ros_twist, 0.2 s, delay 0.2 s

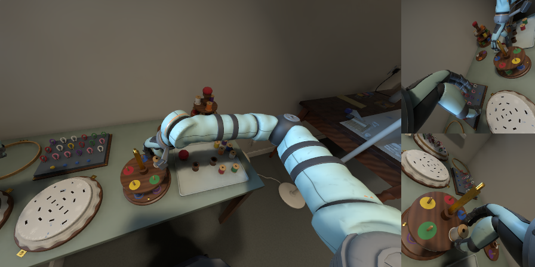R 503 -6 120, 0 0 -100, 75 67 0, 41, tips 13 12 104, 20 65 105, 6 66 105. L 466 295 272, 0 -1 -100, -82 57 0, 39, tips 12 -13 104, 20 -65 105, 5 -65 105. Base. Head -20 31. Camera 212 -29 519, 64 -29 -71, -33 -94 9

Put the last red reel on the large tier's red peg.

right_twist: {linear: {x: -0.026, y: -0.135, z: 0.056}, angular: {x: 0.01, y: -0.01, z: 0.68}}
right_gripper: {position: 0.041}
right_thumb: {thumb_x: 0.000, thumb_y: 0.000, thumb_z: 0.000}
right_index: {index_x: 0.000, index_y: 0.000, index_z: 0.000}
right_middle: {middle_x: 0.000, middle_y: 0.000, middle_z: 0.000}
left_twist: {linear: {x: 0.000, y: 0.000, z: 0.000}, angular: {x: 0.00, y: 0.00, z: 0.00}}
left_gripper: {position: 0.039}
left_thumb: {thumb_x: 0.000, thumb_y: 0.000, thumb_z: 0.000}
left_index: {index_x: 0.000, index_y: 0.000, index_z: 0.000}
left_middle: {middle_x: 0.000, middle_y: 0.000, middle_z: 0.000}
cmd_vel: {linear: {x: 0.000, y: 0.000}, angular: {z: 0.00}}
head: {pan: 0.00, tilt: 0.00}
